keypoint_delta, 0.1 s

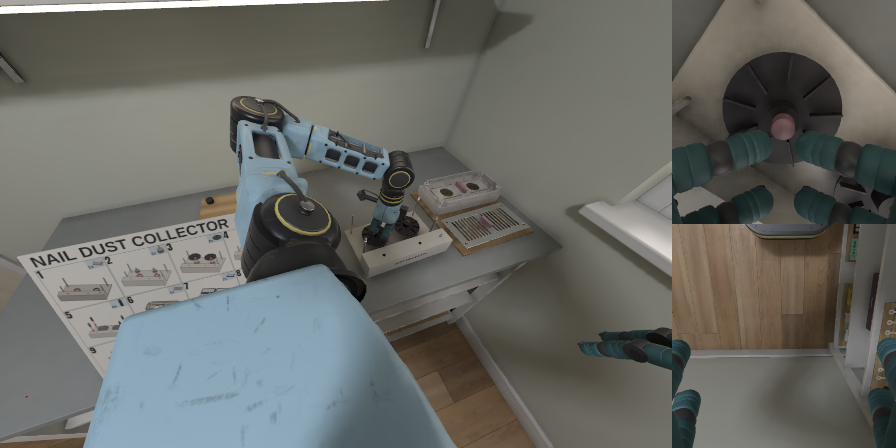R 348 303 9, 0 100 0, -30 0 95, 112, tips 19 -66 131, 19 66 131, -19 66 131, -19 -66 131. L 139 522 424, 0 100 0, 50 0 87, 11, tips 18 14 109, 19 -14 109, -19 -14 109, -19 14 109. Base. Head 72 49. Camera 578, 0 75 66, 100 0 0

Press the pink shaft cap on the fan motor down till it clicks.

R500500500500500500500500500 L500500500496500492504500508t500495500i500505500m500505500r500495500 B500500500
